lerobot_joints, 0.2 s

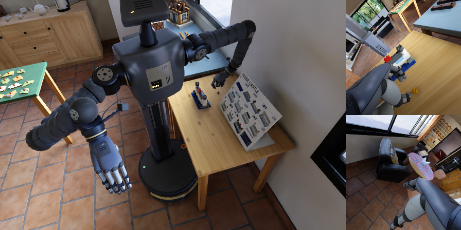R joints 63 68 -30 123 72 -99 42, 470 -317 502, 0 0 -100, 100 0 0, 96, tips 15 -12 123, 21 106 124, 4 106 125, -13 107 122, -28 104 102. L joints -13 92 -96 83 5 44 -31, -85 530 78, 0 -1 -100, 35 94 -1, 38, tips 14 -20 124, 23 -73 126, 6 -73 125, -10 -40 66, -21 -39 59. Torso joints 785. Base. Camera 840 -278 1075, -63 28 -73, 48 87 -8
{"right_j1.pos": 63.1, "right_j2.pos": 67.5, "right_j3.pos": -30.5, "right_j4.pos": 123.1, "right_j5.pos": 71.7, "right_j6.pos": -98.8, "right_j7.pos": 42.5, "right_grip.pos": 100, "right_thumb_x.pos": 14.9, "right_thumb_y.pos": -12.0, "right_thumb_z.pos": 123.1, "right_index_x.pos": 21.1, "right_index_y.pos": 105.7, "right_index_z.pos": 124.2, "right_middle_x.pos": 3.9, "right_middle_y.pos": 106.3, "right_middle_z.pos": 125.3, "right_ring_x.pos": -12.5, "right_ring_y.pos": 106.7, "right_ring_z.pos": 121.6, "right_little_x.pos": -28.1, "right_little_y.pos": 104.4, "right_little_z.pos": 102.2, "left_j1.pos": -13.0, "left_j2.pos": 92.1, "left_j3.pos": -96.2, "left_j4.pos": 83.2, "left_j5.pos": 4.7, "left_j6.pos": 43.8, "left_j7.pos": -30.9, "left_grip.pos": 40, "left_thumb_x.pos": 14.5, "left_thumb_y.pos": -19.7, "left_thumb_z.pos": 123.8, "left_index_x.pos": 23.4, "left_index_y.pos": -72.9, "left_index_z.pos": 125.8, "left_middle_x.pos": 6.4, "left_middle_y.pos": -72.9, "left_middle_z.pos": 125.1, "left_ring_x.pos": -10.1, "left_ring_y.pos": -40.0, "left_ring_z.pos": 65.6, "left_little_x.pos": -21.0, "left_little_y.pos": -38.5, "left_little_z.pos": 59.0, "t1.pos": 785.3, "forward.pos": 0.0, "left.pos": 0.0, "turn_left.pos": 0.0}

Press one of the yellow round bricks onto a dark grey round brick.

{"right_j1.pos": 63.1, "right_j2.pos": 67.5, "right_j3.pos": -30.5, "right_j4.pos": 123.1, "right_j5.pos": 71.7, "right_j6.pos": -98.8, "right_j7.pos": 42.5, "right_grip.pos": 100, "right_thumb_x.pos": 14.9, "right_thumb_y.pos": -12.0, "right_thumb_z.pos": 123.1, "right_index_x.pos": 21.1, "right_index_y.pos": 105.6, "right_index_z.pos": 124.3, "right_middle_x.pos": 3.9, "right_middle_y.pos": 106.3, "right_middle_z.pos": 125.3, "right_ring_x.pos": -12.6, "right_ring_y.pos": 106.7, "right_ring_z.pos": 121.6, "right_little_x.pos": -28.1, "right_little_y.pos": 104.3, "right_little_z.pos": 102.2, "left_j1.pos": -12.7, "left_j2.pos": 90.3, "left_j3.pos": -95.7, "left_j4.pos": 80.3, "left_j5.pos": 3.6, "left_j6.pos": 43.9, "left_j7.pos": -30.0, "left_grip.pos": 40, "left_thumb_x.pos": 14.6, "left_thumb_y.pos": -19.7, "left_thumb_z.pos": 123.8, "left_index_x.pos": 23.4, "left_index_y.pos": -73.0, "left_index_z.pos": 125.8, "left_middle_x.pos": 6.4, "left_middle_y.pos": -72.7, "left_middle_z.pos": 125.3, "left_ring_x.pos": -10.1, "left_ring_y.pos": -39.8, "left_ring_z.pos": 65.5, "left_little_x.pos": -20.7, "left_little_y.pos": -38.4, "left_little_z.pos": 58.2, "t1.pos": 785.3, "forward.pos": 0.0, "left.pos": 0.0, "turn_left.pos": 0.0}
